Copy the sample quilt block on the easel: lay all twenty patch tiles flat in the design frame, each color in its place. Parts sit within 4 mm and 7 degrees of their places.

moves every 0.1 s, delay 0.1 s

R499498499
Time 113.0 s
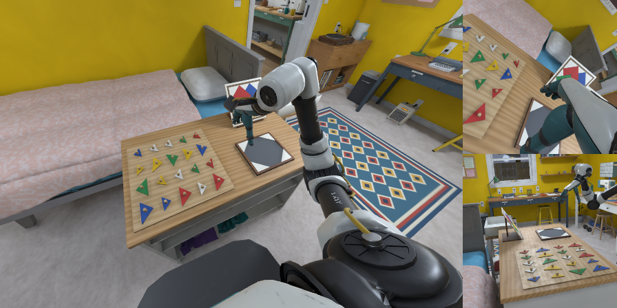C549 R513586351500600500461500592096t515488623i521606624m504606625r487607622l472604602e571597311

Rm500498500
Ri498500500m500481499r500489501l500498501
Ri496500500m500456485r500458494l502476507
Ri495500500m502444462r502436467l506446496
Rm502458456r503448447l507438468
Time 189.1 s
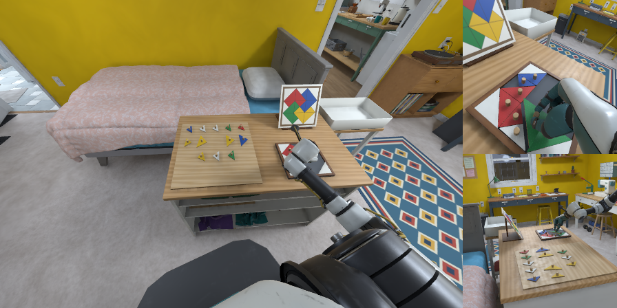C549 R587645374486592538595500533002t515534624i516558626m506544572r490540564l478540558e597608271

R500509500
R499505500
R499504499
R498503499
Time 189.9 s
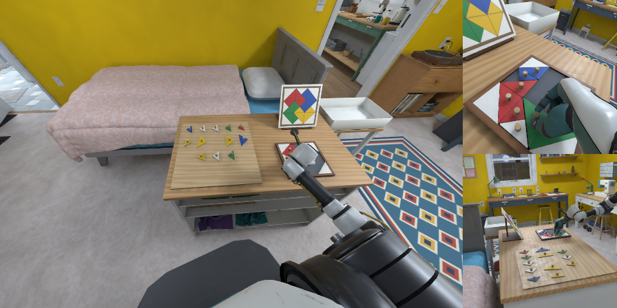C549 R587650374483591538594503533002t515534624i516558626m506544572r490540564l478540558e595610269

Rt500496500i500504500
hold
Rt500498500i499504500m500500501r500500501
Rm500500502l500500501
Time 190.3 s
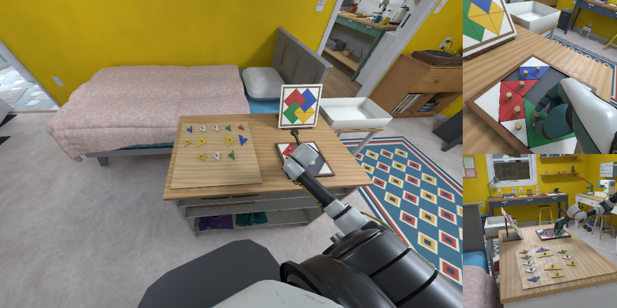C549 R587650374483591538594504533007t515530624i516561626m506544572r490540564l478540558e595610269

Rr500500502
R499494500
R499484500m500500501
R496477500t500498500i500503500l501499501
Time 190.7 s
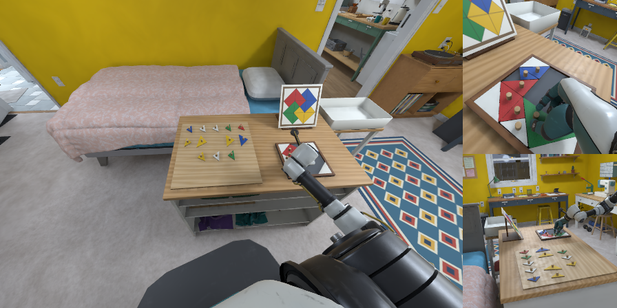C549 R587650374483591538594504533009t515530624i515563626m507544573r491540565l478540559e596610269

R490475500499500499500
R479481501498501499500
R466487502497502498500
R452494503496502498500
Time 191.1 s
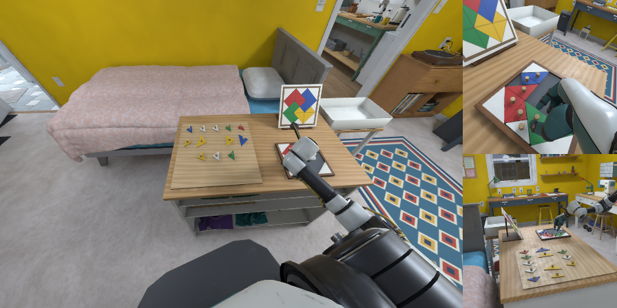C549 R583642374484591537594503533012t515528624i515565626m507544574r491540566l479539560e595609272

R441497504495502497500
R434498505494502497500
R433498504493503497500
R433498504493503498500
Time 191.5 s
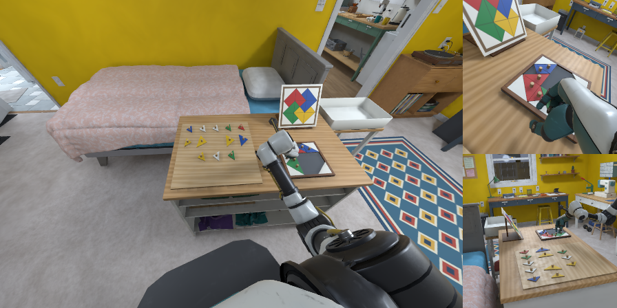C549 R562640376488594532595502530012t515528624i515566626m507544574r491540566l479539560e562625280

R434499504494503498500
R435499504494503498500
R434498504494503497500
R434497504494503497500
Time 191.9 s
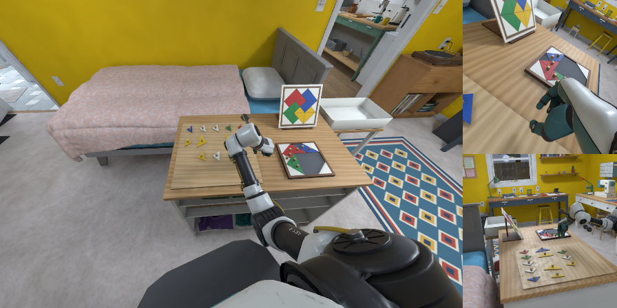C549 R536641377492597523597502526012t515528624i515566626m507544574r491540566l479539560e530624287

R435498503494502498500
R435499503494502499500
R435498504494503499500
R440498504495503498500
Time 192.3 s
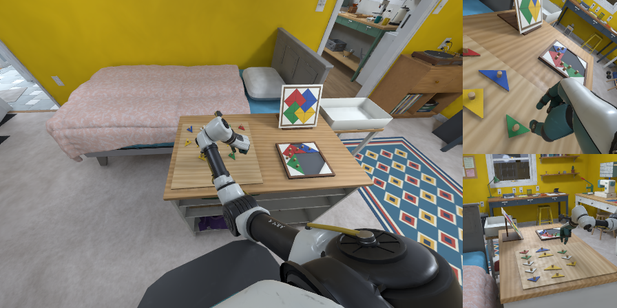C549 R511641379496599515598501522012t515528624i515566626m507544574r491540566l479539560e509614292

R448498503495502498500
R462503501496501499500
R475509500
R488513499
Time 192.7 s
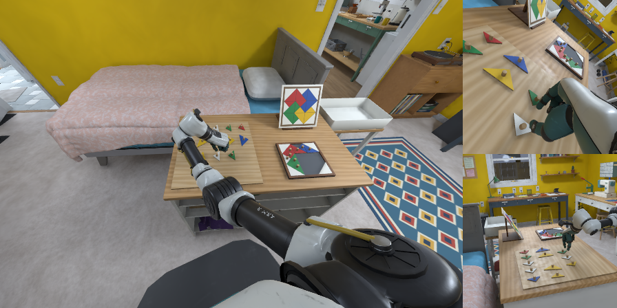C549 R490641381499600508598499519012t515528624i515566626m507544574r491540566l479539560e497600298

R495507499500500501500
hold
hold
hold
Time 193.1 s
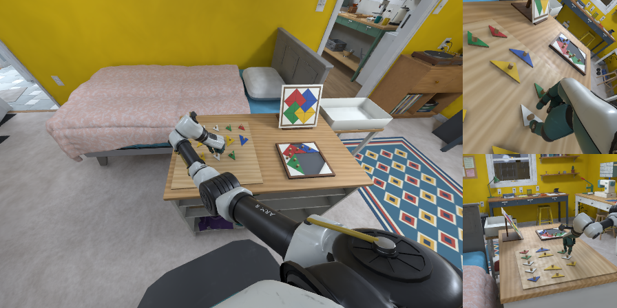C549 R486644381499600507598500518012t515528624i515566626m507544574r491540566l479539560e496598299

R500506499
R500512499
R500514499
R500510499t500506500i500494500
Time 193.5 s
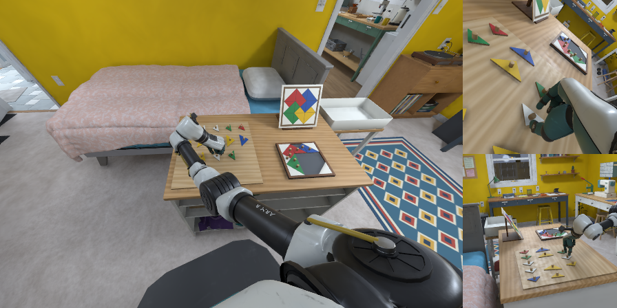C549 R486647381498600507598500519012t515528624i515566626m507544574r491540566l479539560e496598299

hold
Ri500493500
R500498499t500505500i501493500
Rt500504500i501493500
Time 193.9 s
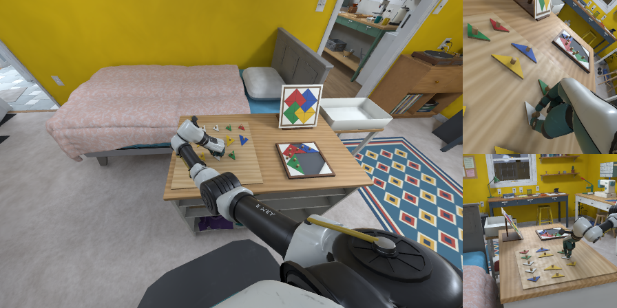C549 R487650381498600507598500519004t515533624i515560626m507544574r491540566l479539560e496598300

Rt500501499i500496499
R500497499t501502499i501496498m500500499r500500499l500501499
R500492499m500500498l500501498
R501484499i500498499r499500498
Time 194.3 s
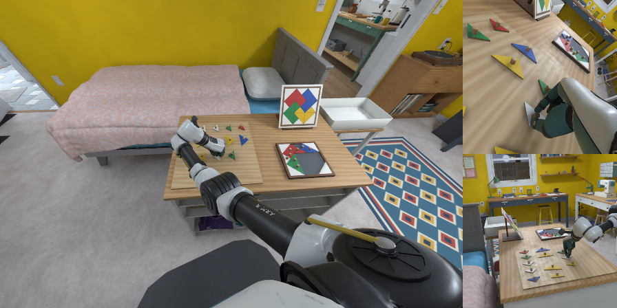C549 R487650381498600507598500519002t515533625i516557626m507544574r491540566l479539560e496598300

R506479498t500503499m500500498
R514477497500498500500
R528480496500495500500
R541484495501493500500
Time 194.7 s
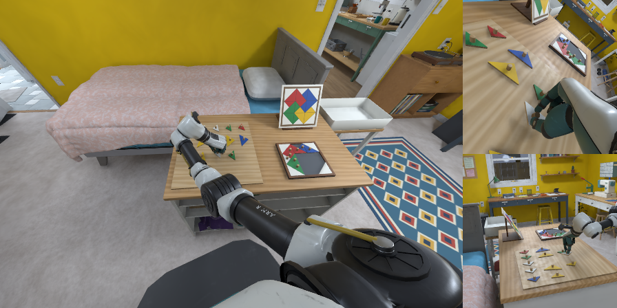C549 R489643381498600507598500519002t515533624i516557626m507544572r490540564l479540558e497600298

R554491493501492500500
R562495492501491500500
R567498491501491500500
R567498490501491500500
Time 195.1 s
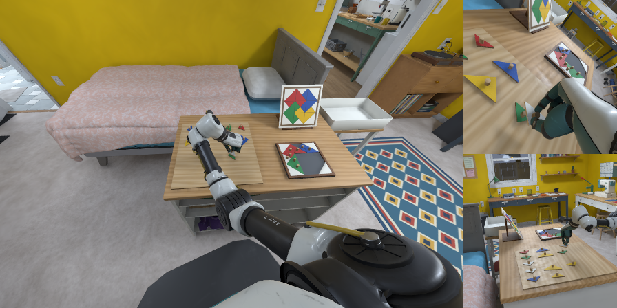C549 R509640379497600508595501530002t515534624i516557626m507544572r490540564l479540558e508613293

R566498488501492499500
R565498487501494499500
R565498486
R565498485500498500500
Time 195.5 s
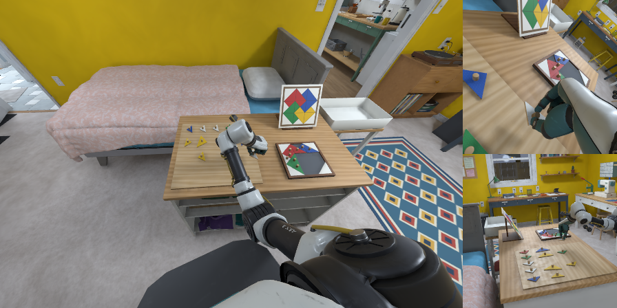C549 R535640374496600509591500540002t515534624i516557626m507544572r490540564l479540558e529624287

R566498484500500500500
R565498483499502499500
R565498482499505499500
R563498482499507499500
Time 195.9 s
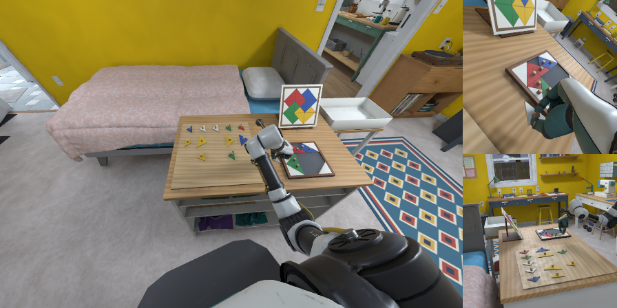C549 R562640368496600509591500541002t515534624i516557626m507544572r490540564l479540558e559625282

R561498482499508499500
R558498483499509499500
R551498485499509500500
R543497487499508500500
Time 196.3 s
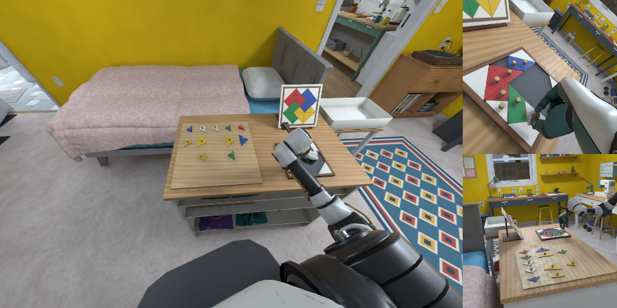C549 R586640362498600508595500531002t515534624i516557626m507544572r490540564l479540558e591611276

R531497491499506500500
R519497494
R509498497499502500500
hold
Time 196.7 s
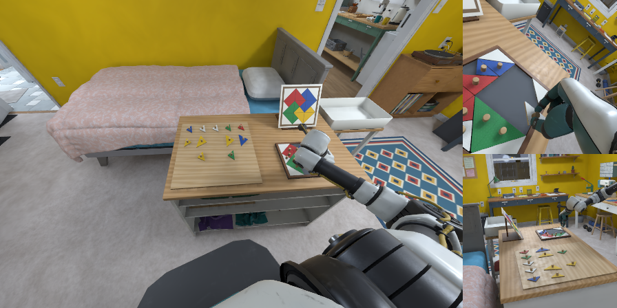C549 R599640358498600507597500523002t515534624i516557626m507544572r490540564l479540558e611586275

hold
hold
hold
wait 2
R499498500
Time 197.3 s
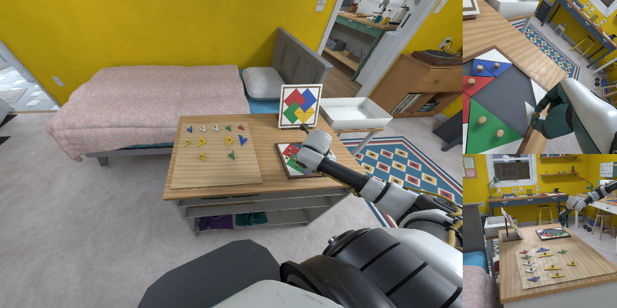C549 R601640357498600506597500522002t515534624i516557626m507544572r490540564l479540558e612584275

hold
R499499500
hold
hold
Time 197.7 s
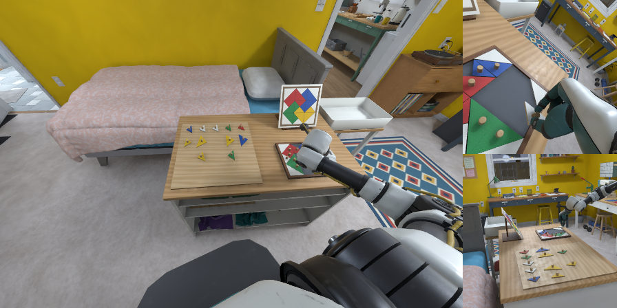C549 R601640357499600506597500522002t515534624i516557626m507544572r490540564l479540558e612585275

hold
B502496500
B508484500
B515470501
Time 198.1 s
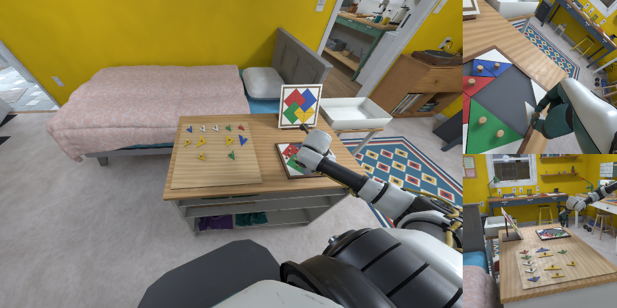C549 R601640358499600506597500522002t515534624i516557626m507544572r490540564l479540558e612585275

B520458501
B523451501
R500500502 B523451501
B521458501
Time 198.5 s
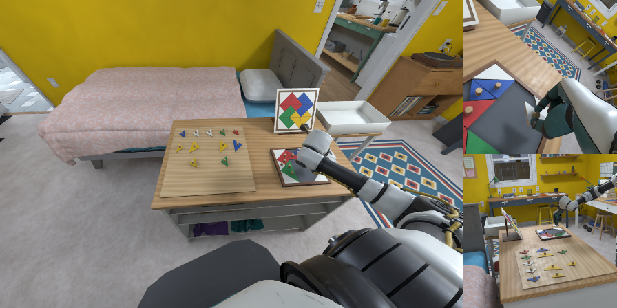C549 R601640358498600506597500522002t515534624i516557626m507544572r490540564l479540558e612585275

B514472500
B507487500
hold
hold
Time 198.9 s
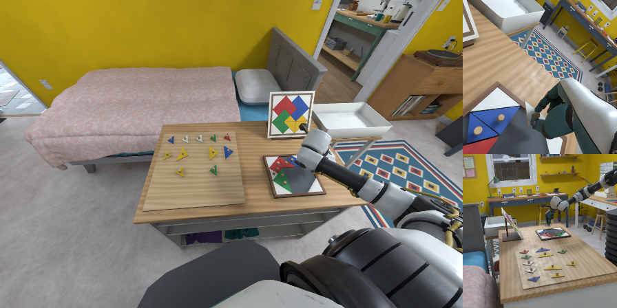C550 R599640356498600506597501522002t515534624i516557626m507544572r490540564l479540558e610585273

hold
hold
hold
hold
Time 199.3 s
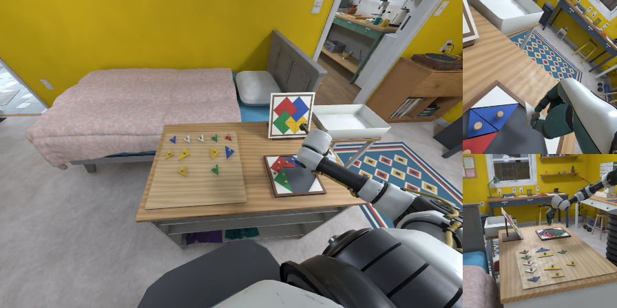C549 R601640358499600506597500522002t515534624i516557626m507544572r490540564l479540558e612585275

hold
hold
R500503499501500501500
R502508499501500502500
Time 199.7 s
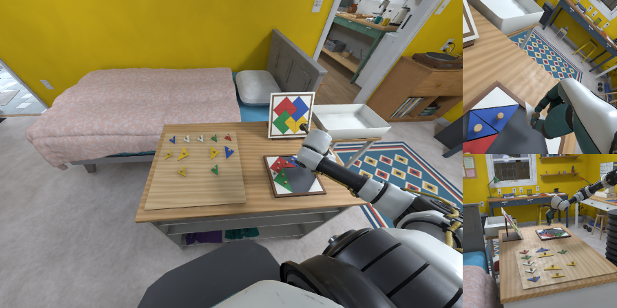C549 R600640358498600506597500522002t515534624i516557626m507544572r490540564l479540558e611585275

R503510498501499502500
R502509498501499502500
R501509499
R500511499
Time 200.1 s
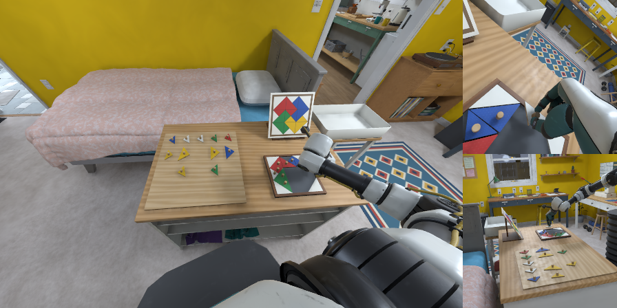C549 R601644357496600508597502523002t515534624i516557626m507544572r490540564l479540558e613582274

R499510499
R499507499
R499504500
R499504499
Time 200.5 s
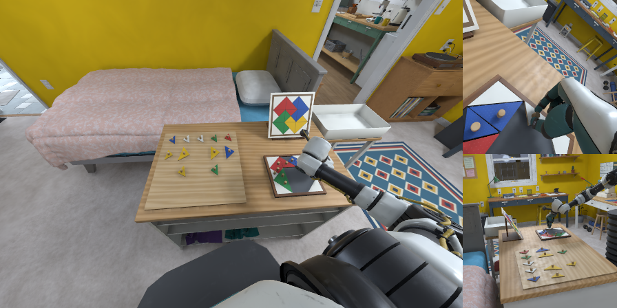C549 R602648357495600508597503523002t515534624i516557626m507544572r490540564l479540558e610591272

R500504500
R501502500t501502500l500500499
R501501500t500501500i500499500l500500499
Rt500499500i500501500l500500501
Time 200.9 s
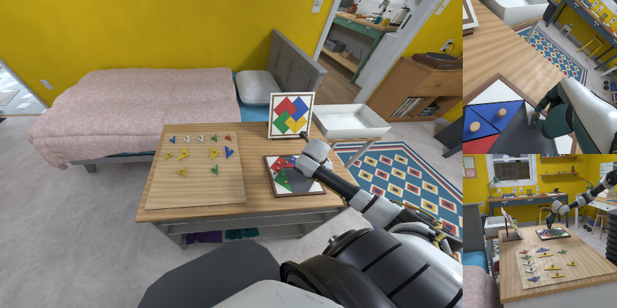C549 R602650357495600508597503523002t515533624i516557626m507544572r490540564l479540558e608594271

Rt500497500i500503500l500500501
Rt500496500i500504500
hold
Rt500499500i499504500m500500501r500500501
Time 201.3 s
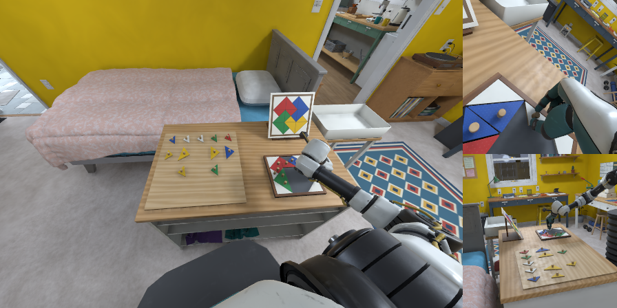C549 R602650357495600508597503523006t515531625i516560626m507544572r490540564l478540558e608594271

Rt500501500m500500502r500500502l501500501
R499496500
R499488500
R499479500t500498500i500503500m500500501l500499501
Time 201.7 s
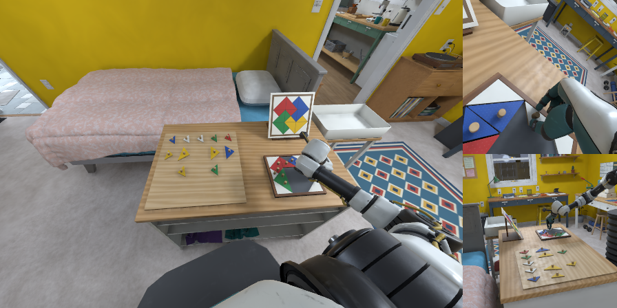C549 R602650357495600508597503523009t515530625i515563626m507544573r490540565l479540559e608594271

R498476500
R497480500500499500500e518431522
R494486501e508464512
R490490502499498500500e495515499
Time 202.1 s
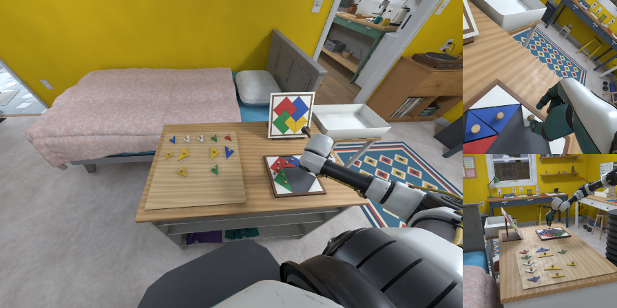C549 R602643358495600508597503524011t515529625i515566626m507544574r490540566l478539560e615576276

R486494503499498501500e486551489
R481496505500496500500
R474498507501495500500
R469499508501494500500
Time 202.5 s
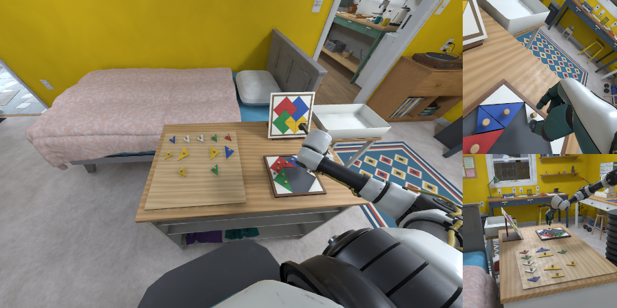C549 R597640359495600507596503527012t515528625i515566626m507544574r490540566l478539560e610587275

R465499510500493499500
R456499513500492499500
R444500516501490499500
R438499518501488499500
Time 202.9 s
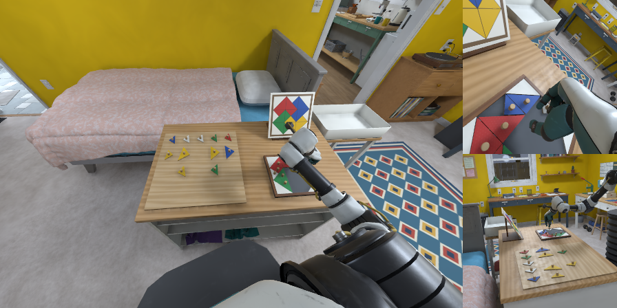C549 R583640363494600507593503536012t515528625i515566626m507544574r490540566l478539560e590612277

R437499518501488499500
R438498518501488500500
R438499518501488500500
R438498518501488500500
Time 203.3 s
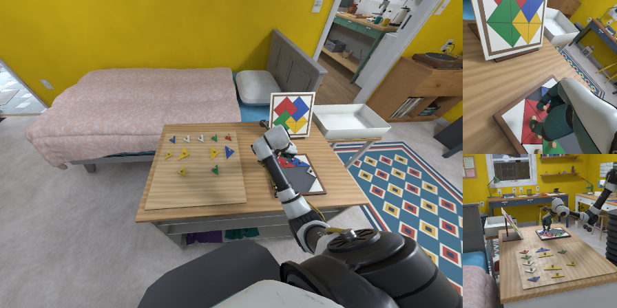C549 R559640371494600507586502550012t515528625i515566626m507544574r490540566l478539560e559625283

R438498518501488500500
R438498518501488500500
R437499518501488500500
R437499517502488500500
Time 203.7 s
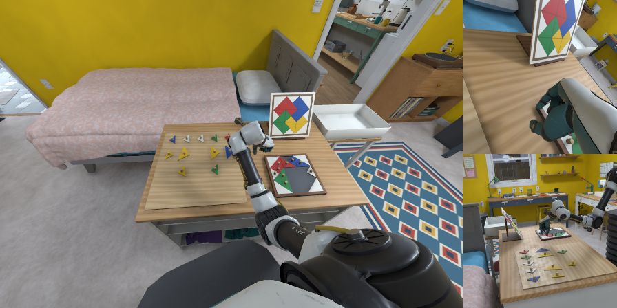C549 R535640378493600506577501564012t515528625i515566626m507544574r490540566l478539560e534624287

R440498517502488500500
R448498514501489500500
R458499512501491500500
R471507507501495501500
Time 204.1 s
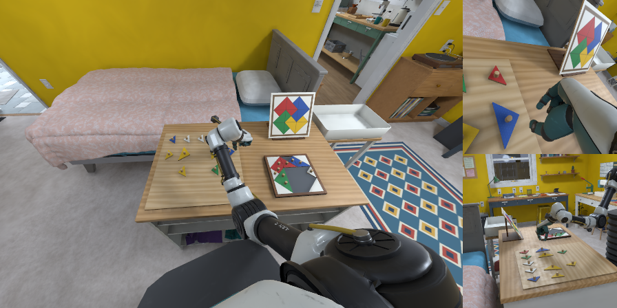C549 R511640386493600506565500576012t515528625i515566626m507544574r490540566l478539560e517619290

R483512504501497501500
R493510501
R497503499
hold
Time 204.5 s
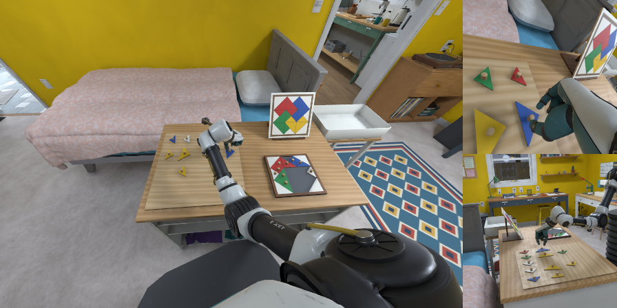C549 R503644388492599506561500579012t515528625i515566626m507544574r490540566l478539560e513617290

hold
R500499499
R500506499
R501513500
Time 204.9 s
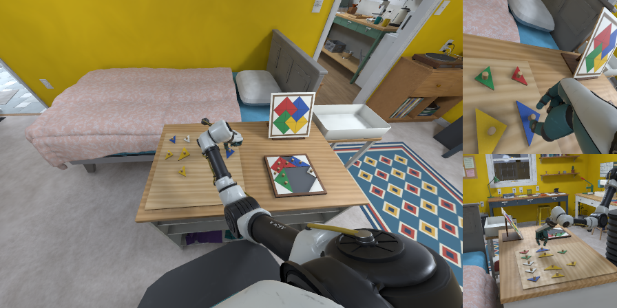C549 R503644388491599507561500579012t515528625i515566626m507544574r490540566l478539560e513617290

R501514499
R500509499t500506500i500494500
R499504499
Rt500506500i501493500
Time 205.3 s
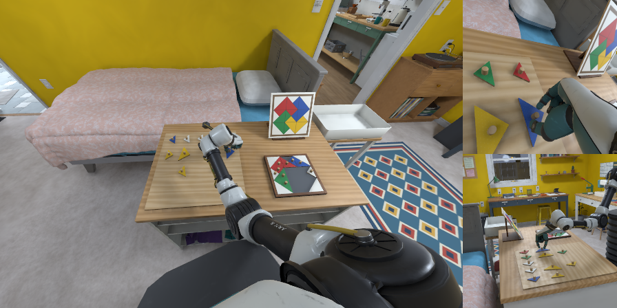C549 R503650388491599506561500579011t515529625i515565626m507544574r490540566l478539560e514618289

Rt500505500i501493500
Rt500505500i501493500
R500498499t500502499i500497499
R500497499t500502499i500496498m500500499r500500499l501500499
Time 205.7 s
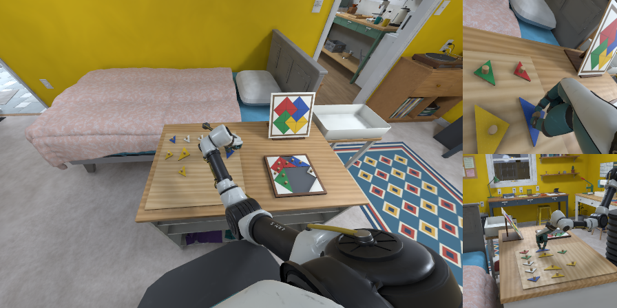C549 R503650388491599507561500579002t515535625i516558627m507544574r490540566l478539560e514618289

R500491499m500500498l501501498
R500484499i500497499r500500498
R504478498500496500500m500500498
R510478498499491500500
